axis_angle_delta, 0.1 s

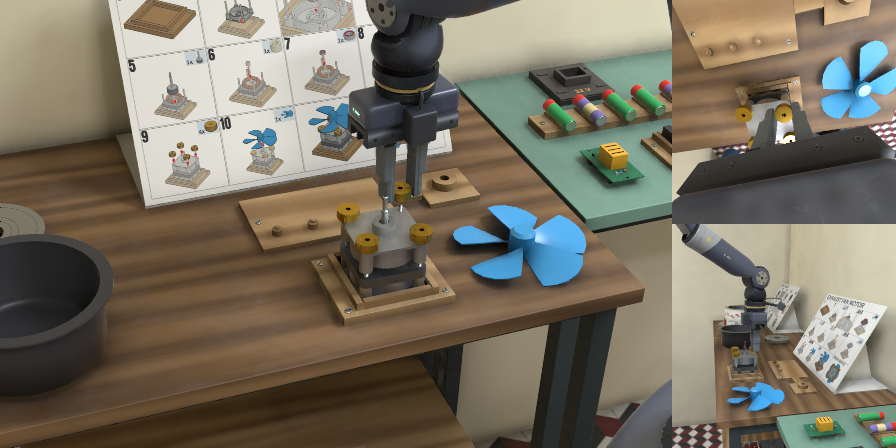R 511 -92 109, 0 -1 -100, -45 -89 1, 24. Base. Camera -61 797 772, 49 -66 -56, -80 -60 1

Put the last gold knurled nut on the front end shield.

position: 0.0 0.0 -0.2; rotation: 0.10 -0.01 0.99 0.6; gripper: 0.0
base: 0.0 0.0 0.0
